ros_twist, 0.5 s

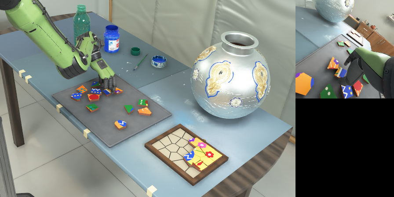R 343 -477 35, 0 -4 -100, -78 -62 3, 30, tips 15 16 124, 15 78 125, 6 43 74, -10 40 66. Base. Camera -978 -392 932, 80 -16 -58, -14 -99 8

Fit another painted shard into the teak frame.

twist: {linear: {x: 0.001, y: 0.000, z: -0.022}, angular: {x: 0.01, y: 0.00, z: 0.00}}
gripper: {position: 0.006}
thumb: {thumb_x: 0.000, thumb_y: 0.019, thumb_z: -0.002}
index: {index_x: 0.000, index_y: -0.020, index_z: -0.002}
middle: {middle_x: 0.000, middle_y: 0.001, middle_z: -0.005}
ring: {ring_x: -0.001, ring_y: 0.000, ring_z: -0.004}
cmd_vel: {linear: {x: 0.000, y: 0.000}, angular: {z: 0.000}}
